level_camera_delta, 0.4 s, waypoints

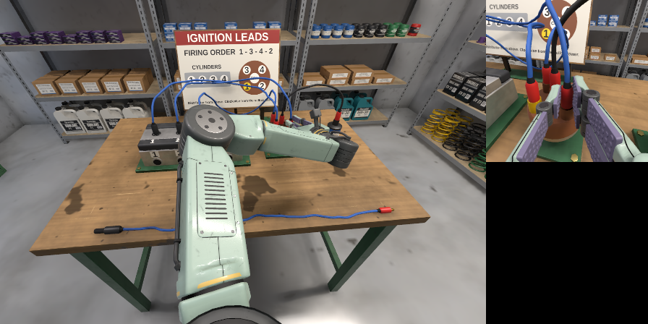R 180 391 654, -32 20 93, 95 -1 33, 15. Base. Head -6 42. Camera 540, 0 66 75, 100 0 0

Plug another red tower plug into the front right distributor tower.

R499498500500499500485 B500500500
